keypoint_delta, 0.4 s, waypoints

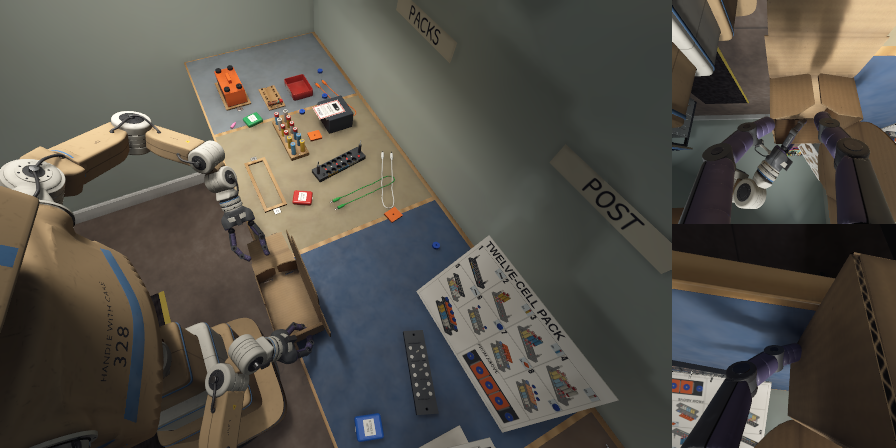R -42 996 192, 58 77 28, -51 7 86, 2, tips 0 10 141, 0 29 146. L -222 920 427, 33 70 -64, 89 0 46, 39, tips 0 39 155, 0 -17 149. Base. Camera 1869, 3 86 50, 100 -3 0

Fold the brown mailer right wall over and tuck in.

R500502500499499505503499497t500526473i500464487 L510486472478505497549505530t500463490i500510496 B500500500
